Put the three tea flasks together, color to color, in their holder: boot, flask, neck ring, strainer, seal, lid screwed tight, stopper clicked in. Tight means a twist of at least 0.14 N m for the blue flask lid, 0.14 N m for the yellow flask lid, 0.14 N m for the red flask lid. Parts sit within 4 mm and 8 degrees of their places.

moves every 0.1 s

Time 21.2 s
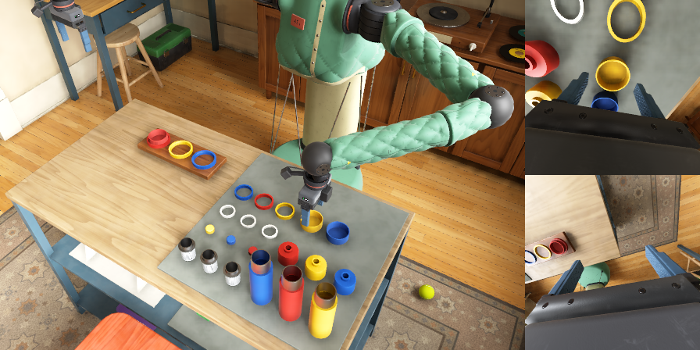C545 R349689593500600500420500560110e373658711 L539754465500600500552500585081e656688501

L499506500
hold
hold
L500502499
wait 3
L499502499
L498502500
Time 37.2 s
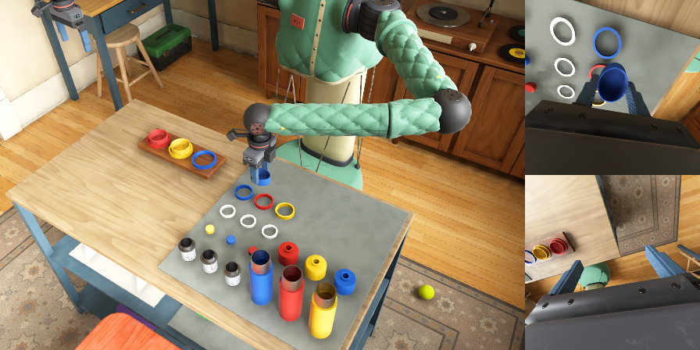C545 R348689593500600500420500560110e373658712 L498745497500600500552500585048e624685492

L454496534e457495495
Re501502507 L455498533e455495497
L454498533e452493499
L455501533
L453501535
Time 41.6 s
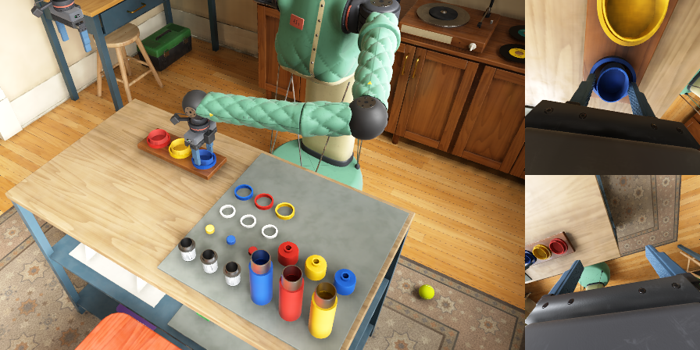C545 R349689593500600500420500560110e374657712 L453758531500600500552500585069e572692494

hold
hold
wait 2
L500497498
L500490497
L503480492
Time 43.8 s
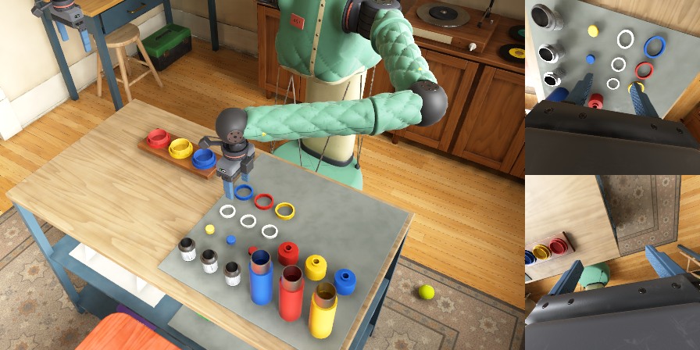C545 R349689594500600500420500560110e373657712 L487725462500600500552500585067e606678491

L523489450
L523489449
L523486448
L524487449e509491501
L524488448e506490501
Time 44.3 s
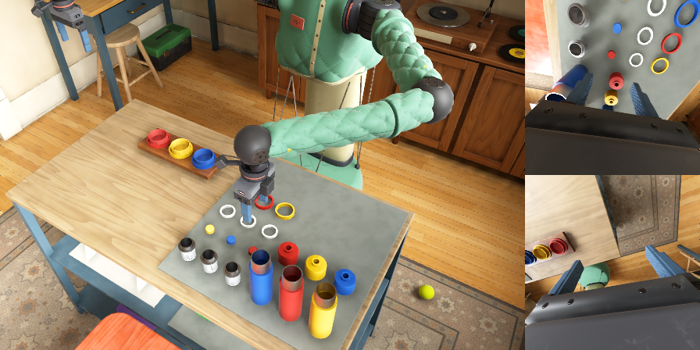C545 R349689593500600500420500560110e374658712 L500717436500600500552500585067e610675491

L523488450e503490501
L523488448e500492501
L524488448e498490501
L523490449
L523492450
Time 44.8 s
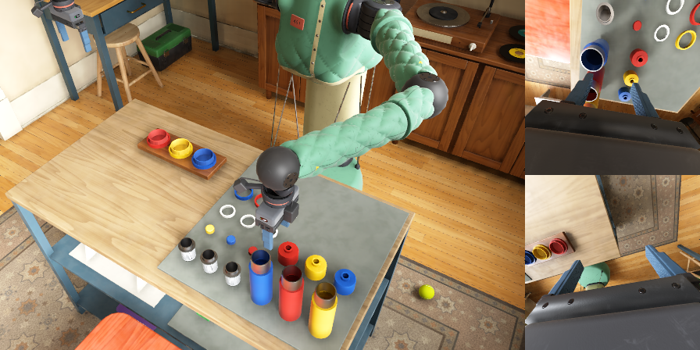C545 R349689593500600500420500560110e374658712 L512711411500600500552500585067e605672491

L519499456
L516505463
L511510472
L508512480
L505514487
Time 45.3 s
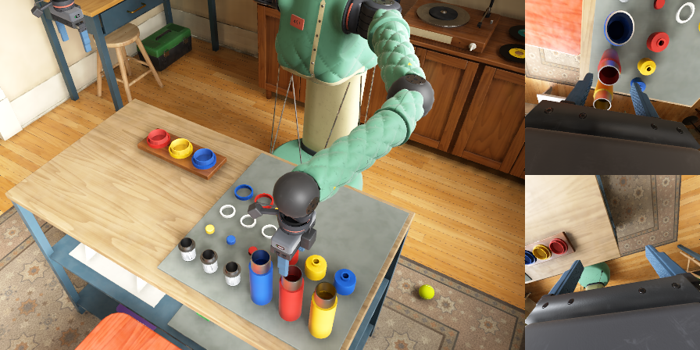C545 R349689593500600500420500560110e374658712 L520713396500600500552500585067e597673491

L502513491
L501511495
L500509497e509496499
L500508497
L500506498
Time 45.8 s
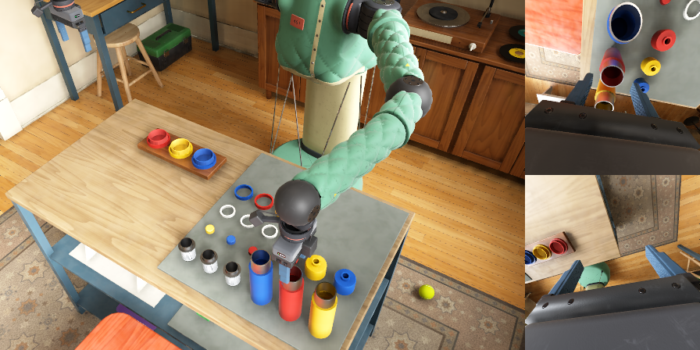C545 R349689593500600500420500560110e374658712 L520717395500600500552500585067e596674491

L500506498
hold
L499504498
hold
hold
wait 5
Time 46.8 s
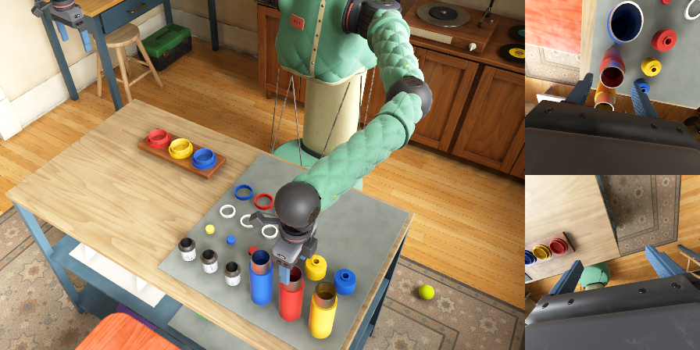C545 R349689593500600500420500560110e374658712 L520718395500600500552500585067e596675491

L499505498
L498509498
L498515498
L499520498
L500523498
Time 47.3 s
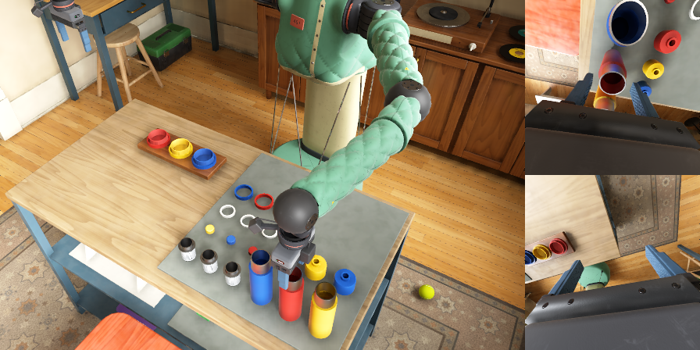C545 R349689593500600500420500560110e374658712 L520723395500600500552500585067e596677491

L500522498
L500518498
L500511498
hold
L499504499
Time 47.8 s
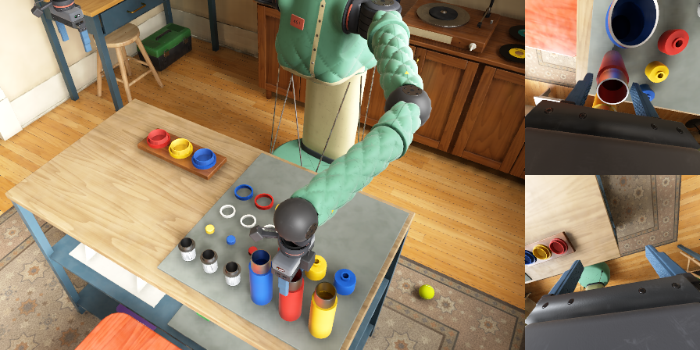C545 R349689593500600500420500560110e374658712 L520729394500600500552500585067e597681491

L499503499500500500470
hold
hold
hold
L500501498
L500496498
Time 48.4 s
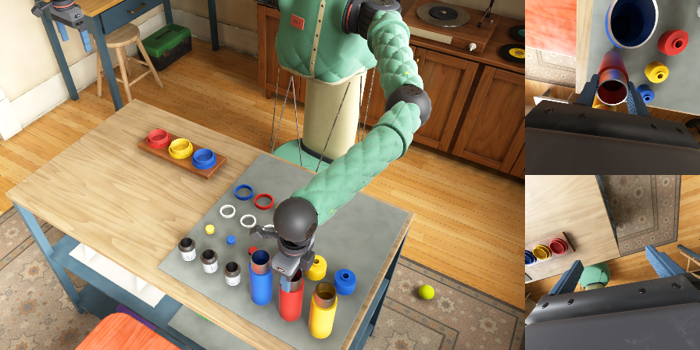C545 R349689593500600500420500560110e374658712 L520729395500600500552500585047e597681491

L500489499
L503479507
L506471518e533481499
L507470533e548482501
L503475545e550486502
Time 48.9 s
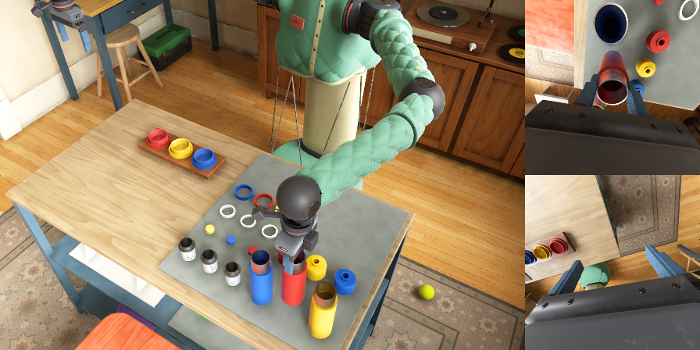C545 R349689593500600500420500560110e374658712 L521719400500600499552501585047e607675491

L492484550e538491502
L479490551e526493503
L469495550e511495501
L465497546e503494501
L463498545e496494500
